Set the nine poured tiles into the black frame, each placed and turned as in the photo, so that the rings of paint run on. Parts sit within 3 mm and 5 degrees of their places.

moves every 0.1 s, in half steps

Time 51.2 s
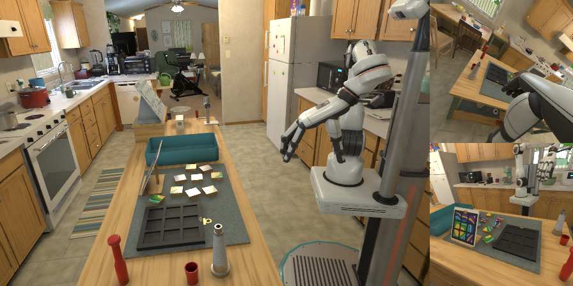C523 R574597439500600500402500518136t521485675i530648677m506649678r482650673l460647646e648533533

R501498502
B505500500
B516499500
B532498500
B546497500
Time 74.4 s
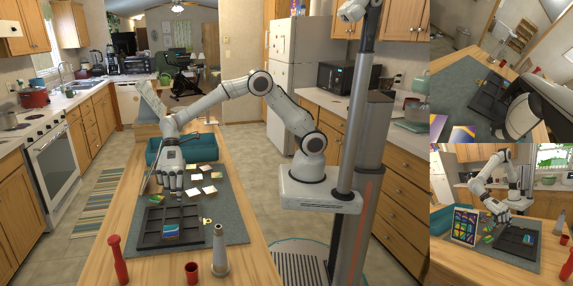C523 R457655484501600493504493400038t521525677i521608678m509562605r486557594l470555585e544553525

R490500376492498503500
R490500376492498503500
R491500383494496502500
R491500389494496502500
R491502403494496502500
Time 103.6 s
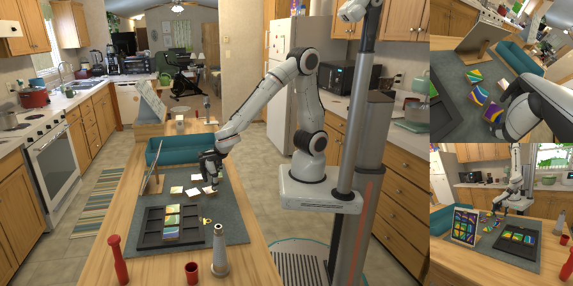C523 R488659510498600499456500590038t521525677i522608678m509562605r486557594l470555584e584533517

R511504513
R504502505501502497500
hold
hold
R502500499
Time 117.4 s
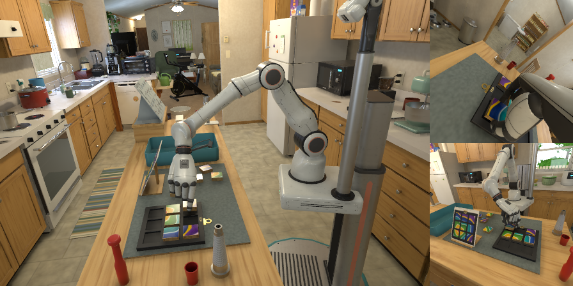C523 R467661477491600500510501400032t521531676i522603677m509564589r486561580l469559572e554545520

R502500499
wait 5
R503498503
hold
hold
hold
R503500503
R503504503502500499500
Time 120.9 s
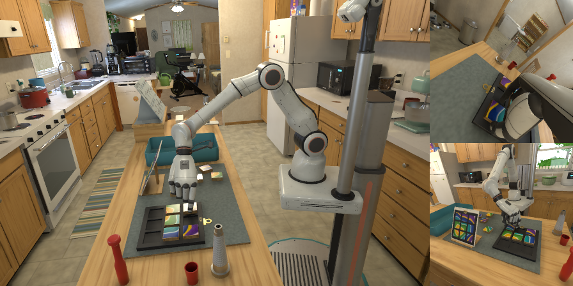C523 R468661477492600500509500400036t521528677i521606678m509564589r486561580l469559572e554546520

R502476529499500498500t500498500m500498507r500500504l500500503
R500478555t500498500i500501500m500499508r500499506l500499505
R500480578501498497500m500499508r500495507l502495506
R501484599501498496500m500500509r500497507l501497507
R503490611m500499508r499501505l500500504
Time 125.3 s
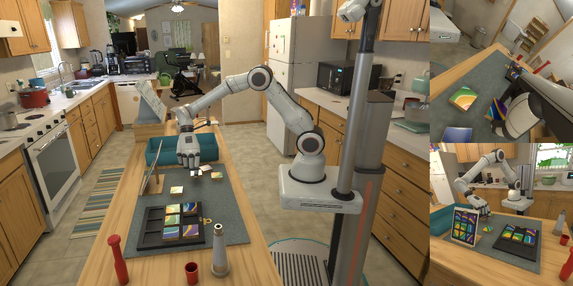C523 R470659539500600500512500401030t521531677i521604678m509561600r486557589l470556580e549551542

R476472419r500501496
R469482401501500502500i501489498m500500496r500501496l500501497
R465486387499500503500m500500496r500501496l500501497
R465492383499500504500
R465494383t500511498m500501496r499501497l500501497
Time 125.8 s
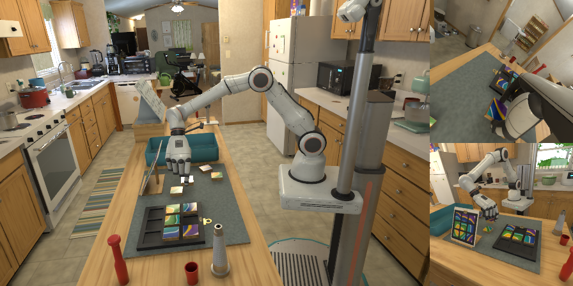C523 R460654512498600501511501401030t522531677i521603678m509561593r486558583l470558575e547551532

R463494384498500505500
R463496384r499502498
R463498382498502505500m500502498r500502498l500501499
R465500383498502507500
R463502384
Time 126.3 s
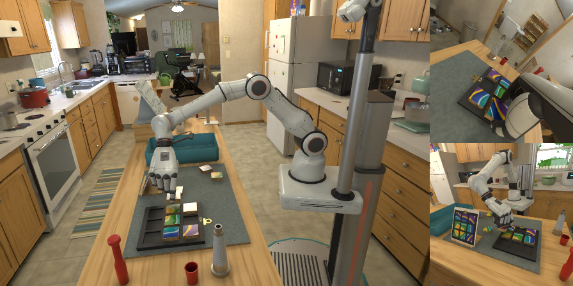C523 R450654479496600501510501401031t521531677i521603678m509564589r486560580l469559572e541556520

R463504384496500508500
R463508384
R464508385
R467512399498502505500
R473514416
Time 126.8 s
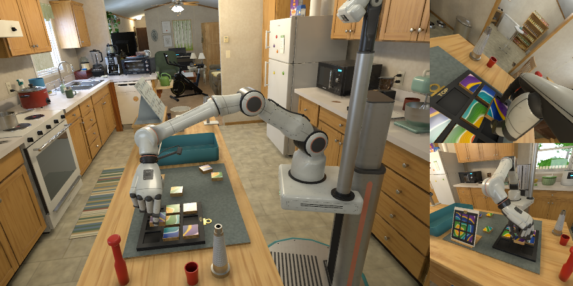C523 R439656448494600501510501401031t521531677i521603678m509564589r486560580l469560572e532569506

R481518441496500506500
R487522464
R495518485
R498508494
hold
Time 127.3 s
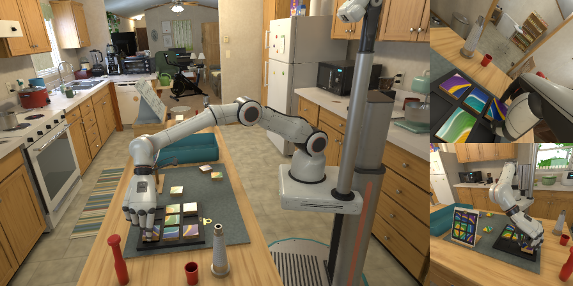C523 R436661438492600499510500401031t521531677i521603678m509564589r486560580l469560572e529576502

hold
hold
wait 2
R501496504
hold
hold
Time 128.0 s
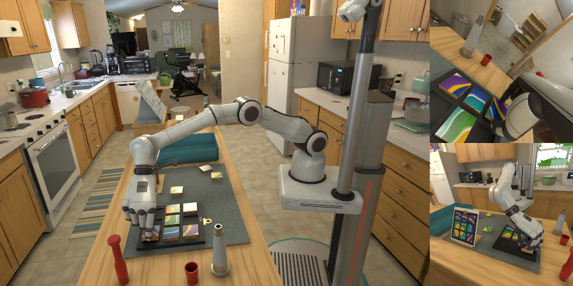C523 R436661439492600499510500401031t521531677i521603678m509564589r486560580l469560572e529576502

hold
R499500504
R498502507499500498500
R500502506
R501502504
hold
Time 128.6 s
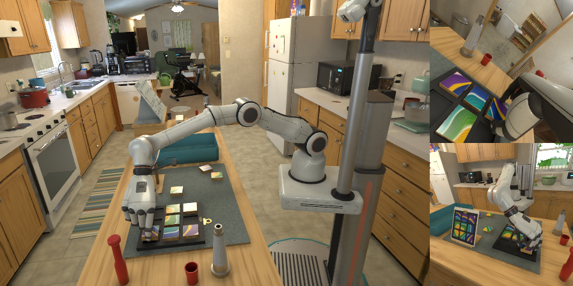C523 R435661439493600499510499401031t521531677i521603678m509564589r486560580l469560572e528577502

hold
hold
hold
hold
R504498501
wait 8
R502498499
R504500499497498499500
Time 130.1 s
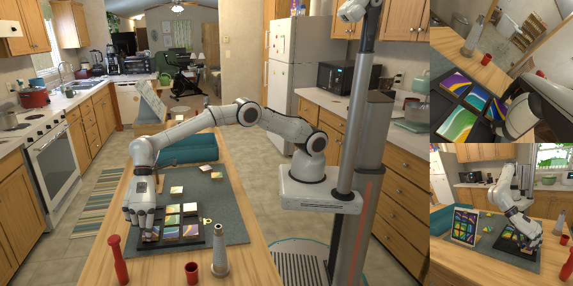C523 R435662439493600499510499401031t521531677i521603678m509564589r486560580l469560572e528577502

R504504499
R503506501
R505504502
R510500503
R507500502
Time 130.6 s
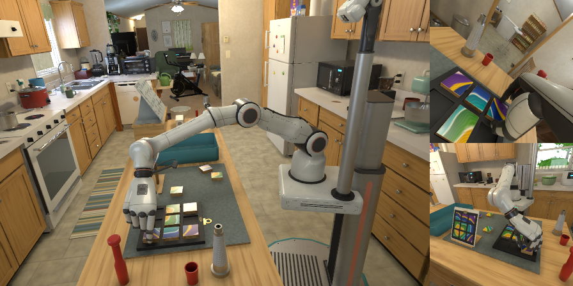C523 R436664439493600497511498401031t521531677i521603678m509564589r486560580l469560572e528577502

hold
R503502501
hold
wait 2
Rt501505499i501494499
R503496501t501500500i500499500
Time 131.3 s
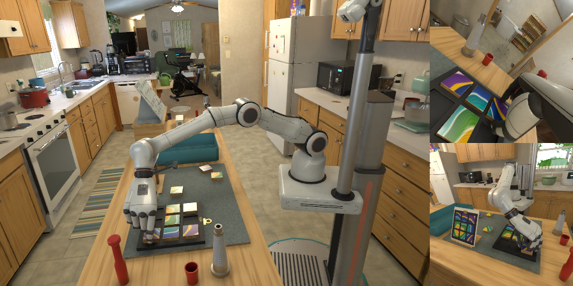C523 R436664439493600497511498401032t521531676i521604678m509564589r486560580l469560572e528577502

Rt500499500i500501500
R503494501t500499500i500502500
R503484501t500498500i500502500
R503474503t500497500i500503500
R506472511500506500500t500496500i500502500m500499503r500499502l500499502
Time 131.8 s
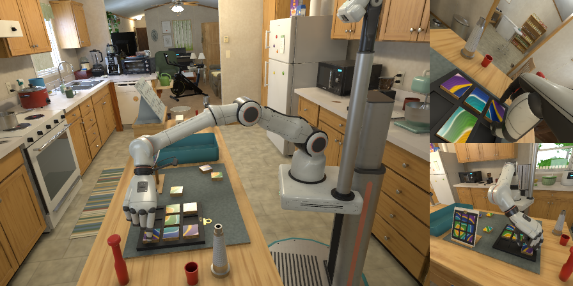C523 R436661439493600498511498401037t521527677i521607678m509564589r486560580l469560572e529576503

R510480522500514500500m500499508r500496504
R516482541501526502500m500499508r500498508l501497507
R524486562501536502500m500500509r500499506l501498504
R532486578501546502500m500499508r500500504l501498507
R536490589501554502500m500499507r500500503l501499506
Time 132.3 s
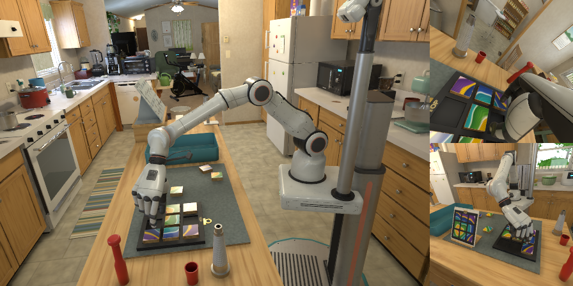C523 R442657454492600500478498402039t521525677i521608678m509562602r486557588l469556580e540558509

R538490597501560502500r500500503
R540492602503564501500r500500503
R542492606504566501500r500500503l500500501
R542492608504566501500r500500503l500500501
R536494597504560501500
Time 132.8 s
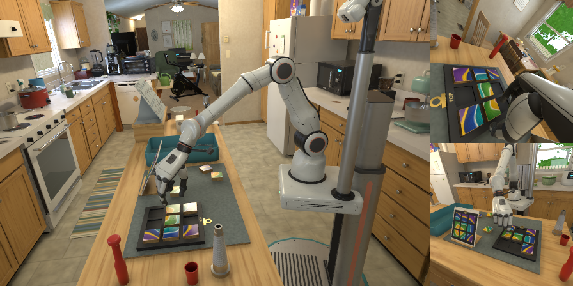C523 R452656482493600505426498433039t521525677i521608678m509562605r486557593l470555584e563540519

R534496590504554501500
R529498577504546501500
R524498563506540500500
R520500557506534498500
R519500553504530499500
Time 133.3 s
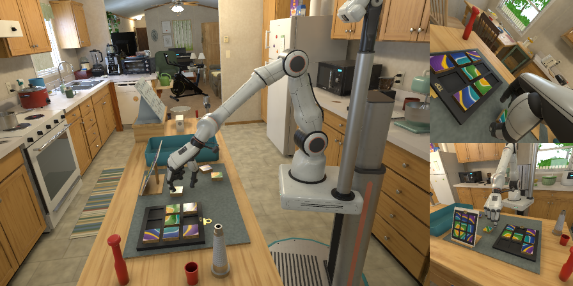C523 R459656501496600508406499467039t521525677i521608678m509562605r486557594l470555585e576535522

R518500551504530499500
R517498549504530499500
R516498552504530499500
R517498555506532498500
R519500561506536498500
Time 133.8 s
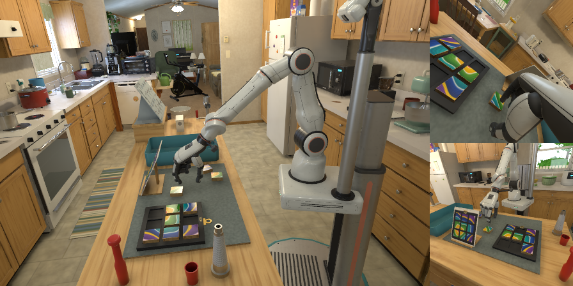C523 R465656514499600510400500496039t521525677i521608678m509562605r486557594l470556585e582533523

R521500573504544501500
R525498584504550501500
R530500598506558498500
R535502611506566498500
R537506616506570498500
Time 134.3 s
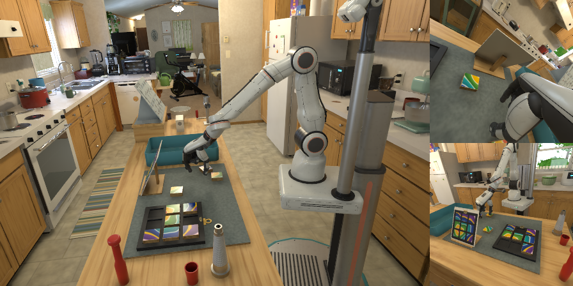C523 R474657539505599509412500547039t521525677i521608678m509562605r486557594l470556585e586532525

R537506616508570497500
R533506607507566495500
R530506598505560496500
R523506577505546496500
R517502553505530496500
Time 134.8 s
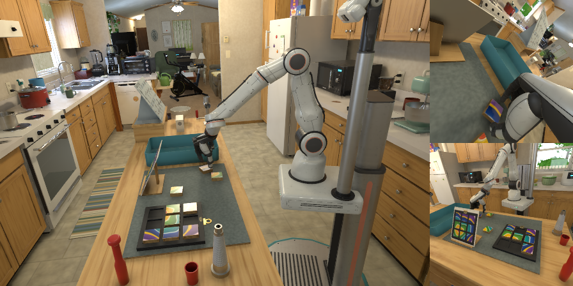C523 R482659563511599505447501585039t521525677i521608678m509562605r486557594l470556585e580533527

R508500529506518498500
R503498514
hold
hold
hold
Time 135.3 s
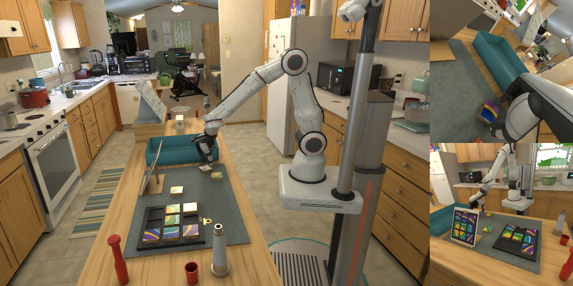C523 R483659566512599507452500588039t521525677i521608678m509562605r486557594l470556585e578534528

hold
hold
R500500500
hold
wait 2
R496514495
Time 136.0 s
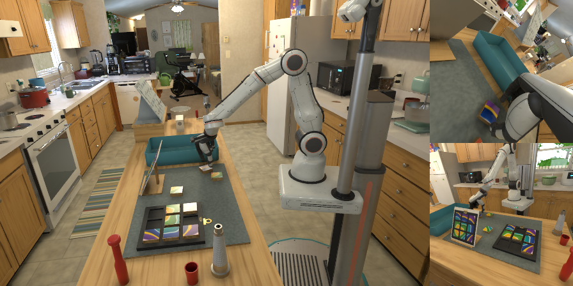C523 R483659566512599507452500588039t521525677i521608678m509562605r486557594l470556585e578534528

R493528492500502500500
R495532493
R499526496
R502518499
R502510499
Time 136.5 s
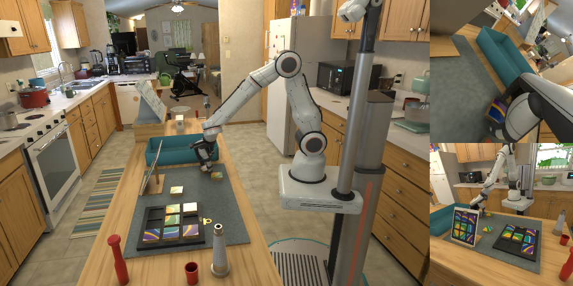C523 R481667565513599507453500588039t521525677i521608678m509562605r486557594l470556585e572536528

hold
hold
hold
Rt500506500i500495500
R503498501
Ri500495500
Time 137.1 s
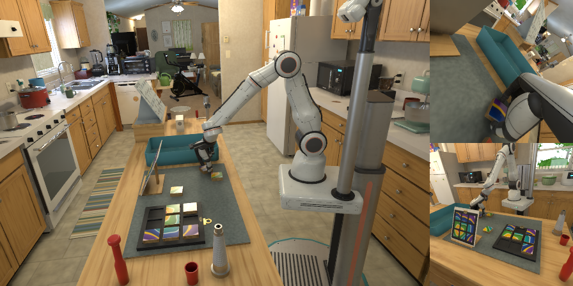C523 R481667565513599507453500588033t521529677i521605678m509562605r486557594l470556585e572536528

R503494501t501501500i501498500
R501482502t501505499i501494499m500500499r500500498l500500498
R502470499t501509498i501490498m500500495r500500496l501500496
R503458490500506500500t500511498i501489498r500500496l501501496
R502456476500514500500t500511498i501489498m500500495r500500496l501501496
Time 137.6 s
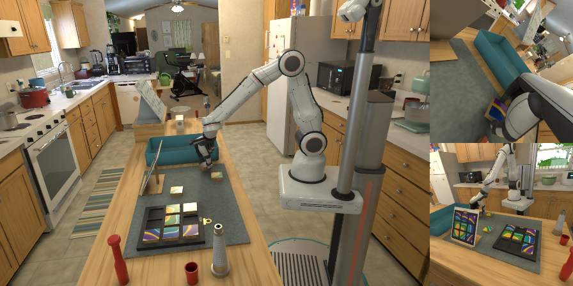C523 R481660563512599507456499590031t521530676i521603678m509562600r486557590l470556581e575535527

R502464451502528499500m500500496r499500496l501501496
R502478427501542497500m500500496r499500496
R500488404503554497500m500500496r500501496l500501497
R502494391502562495500m500500496r500501496l500501497
R502498385502566495500m500500496r500501496l500501497
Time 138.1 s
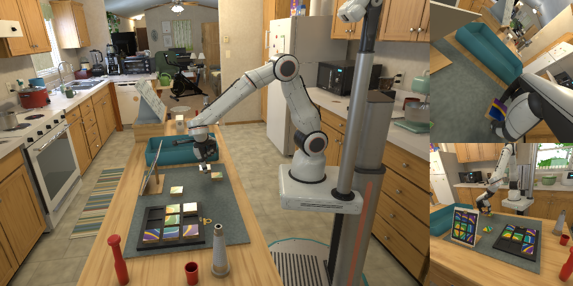C523 R482655540515599503500497600031t521531676i521603678m509562594r486558583l470558575e567538520

R500500379501568496500m500500496r500501497l500501497
R497500378500568494500
R498500380500568494500m500502498r499502498l500501498
R496502379498568494500
R493502377496568495500
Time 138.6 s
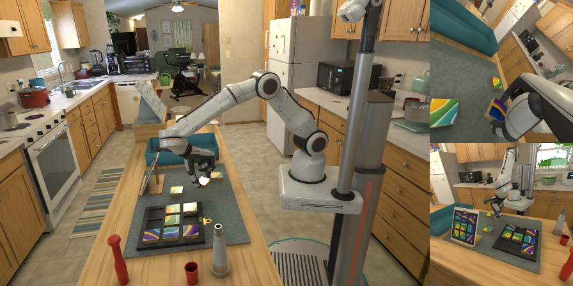C523 R480655507517598494560495580032t521531676i521603678m509564590r486560580l469559572e547552509

R489502377495568493500m500500499r500502499
R487504378496566495500
R484506376496566495500
R482504377494564496500
R479508393495556498500
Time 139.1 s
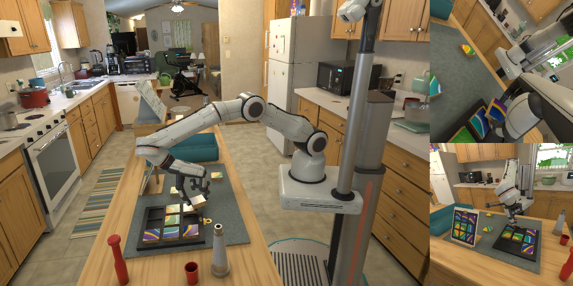C523 R475656473514598484594491532031t521531676i521603678m509564589r486561579l469559572e532571501

R480510412495548498500
R484516438494534500500
R491520461494522500500
R495514480
R498508494496504501500
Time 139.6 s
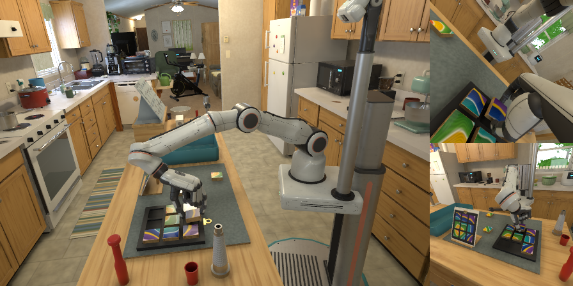C523 R472660460512597480599490510031t521531676i521603678m509564589r486561579l469559572e527581498

hold
hold
hold
hold
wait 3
R503496503
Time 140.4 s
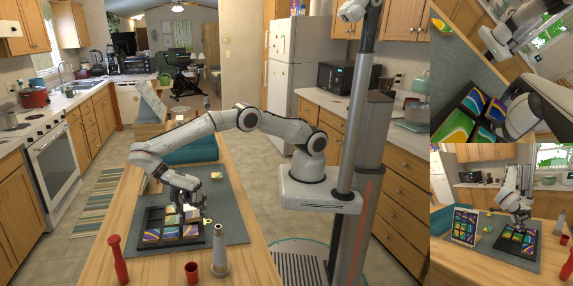C523 R471661460511597479599491510031t521531676i521603678m509564589r486561579l469559572e527581499

hold
hold
hold
R503500501498502501500
R503502503
hold
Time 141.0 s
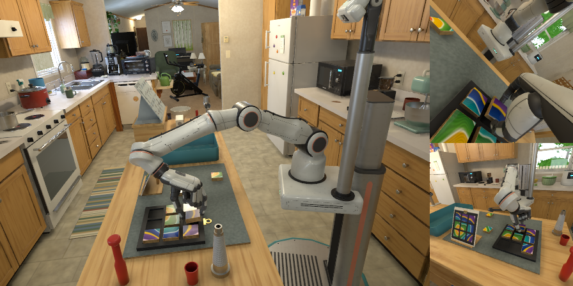C523 R472661460511597478599491509031t521531676i521603678m509564589r486561579l469559572e528580499

R503500503
hold
R503498501
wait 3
R502504499
R502508499
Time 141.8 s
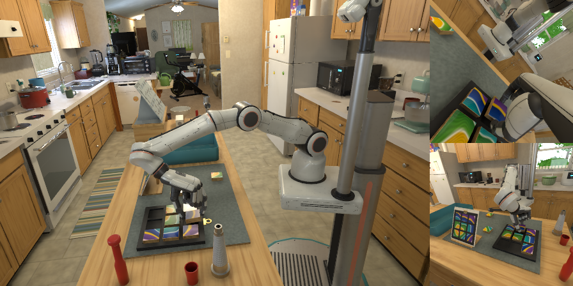C523 R472662460511597478599491509031t521531676i521603678m509564589r486561579l469559572e528580499

R501506504
R501500508
R502500506
R503502501
R503502501501500502500
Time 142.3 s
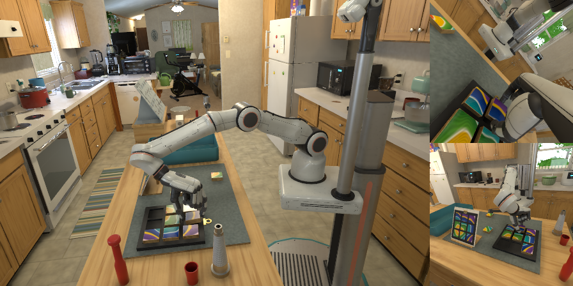C523 R471663460511597478599491509031t521531676i521603678m509564589r486561579l469559572e527581499

hold
hold
hold
Rt501505499i501495499
R503498501t501500500i500499500
Rt500499500i500501500
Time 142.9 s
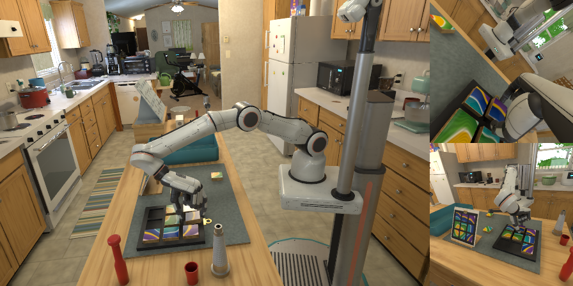C523 R471663460510597478599492509033t521529676i521604678m509564589r486561579l469559572e528580499

R505496502t500499500i500502500
R507492502499500509500t500498500i500502500
R509490501498500518500t500497500i500503500
R509488501497500527500t500496500m500499503r500499502l500499502
R505490502496500531500i500502500m500499508
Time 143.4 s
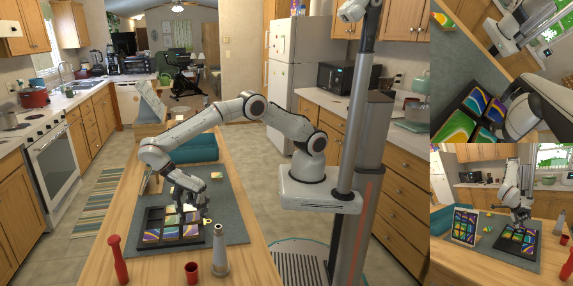C523 R472662460496597477599506509038t521526676i521607678m509563591r486560580l469559573e534570500

R496492499497500522500i500502500m500497510r500497508l501497507
R487494498t500499500m500499510r500498506l501498505
R481498500499500504500m499500508l502497505
R487500500499500504500r500500503l501498504
R496498501499500504500
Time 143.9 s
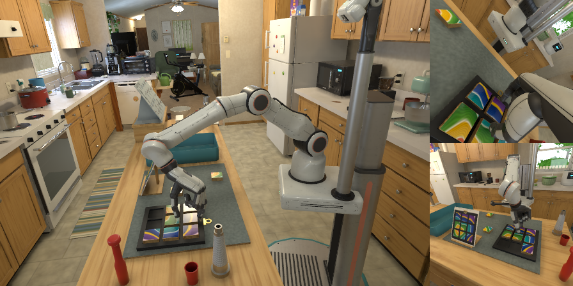C523 R468662460488596476598515509040t521524676i521609678m508562604r486558588l470554581e537565501

Rr500500503
R501498502r500500503l500501502
hold
Rr500499502
Ri500498500
R503498501t500502500i500499500m500500501r500499502l501500501
R505494502t501506500i501496500m501500500r499500500l501500500
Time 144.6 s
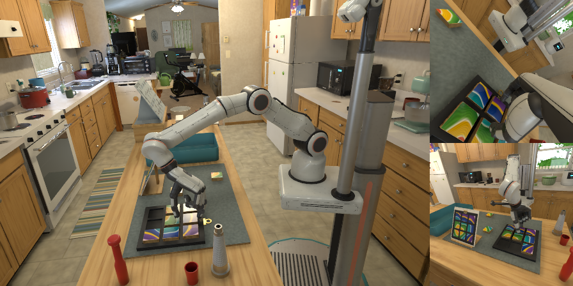C523 R468662460487596476598516509040t521525676i521610678m508562604r486557593l470555584e537565501

R508488506500498500500t501507500i501494500m500500496r500501497l501501497
R512480521502490499500t500499500i500498500m500500501r500500501l500500501
R517476543504480499500r500500502l500500502
R522478569506466498500
R529484587508454497500i500501500
